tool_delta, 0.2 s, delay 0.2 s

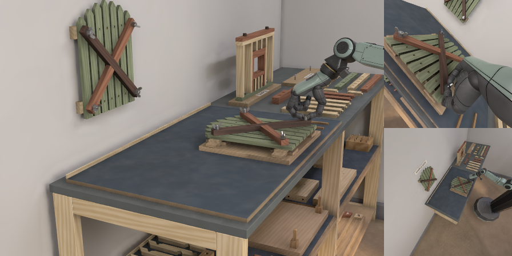R 369 504 1714, 0 100 0, -98 0 20, 5, tips 21 38 128, 24 74 130, 8 52 86, -13 48 76. Base. Camera 580, -1 29 96, 100 2 0

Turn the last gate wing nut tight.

R499498499500500547495t502506498i500495499m500500494r500501495 B500500500
